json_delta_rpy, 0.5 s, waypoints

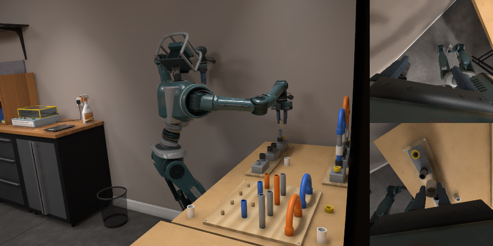R 568 -229 177, 0 -2 -100, 46 -89 2, 27. L 302 270 412, 0 -1 -100, -27 -96 1, 110. Base. Camera -539 -1703 585, 32 92 -21, 94 -34 -8

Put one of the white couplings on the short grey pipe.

{"right": {"position": {"x": 0.8, "y": 6.9, "z": -5.4}, "rotation": {"roll": 0.2, "pitch": -0.1, "yaw": 0.4}, "grip": 0.01}, "left": {"position": {"x": -0.1, "y": -0.4, "z": 0.1}}, "base": {"forward": 0.0, "left": -0.1, "turn_left": 0.0}}
